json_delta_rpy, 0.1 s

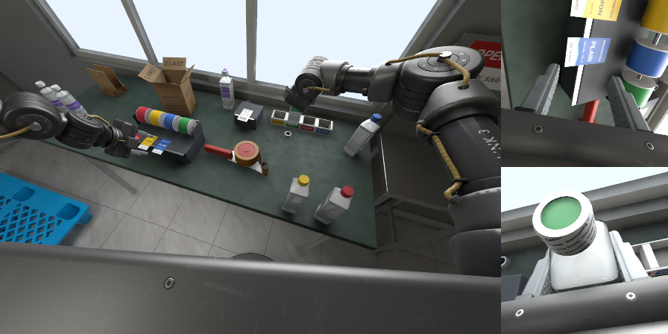R 785 -160 1003, 85 -20 -49, -24 -97 -1, 53. L 521 420 946, 53 -17 -83, 79 -27 55, 56. Base. Camera 122 5 1426, 56 4 -83, 6 -100 0

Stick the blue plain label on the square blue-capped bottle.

{"right": {"grip": 0.39}, "left": {"position": {"x": 0.0, "y": 0.7, "z": -0.7}}}
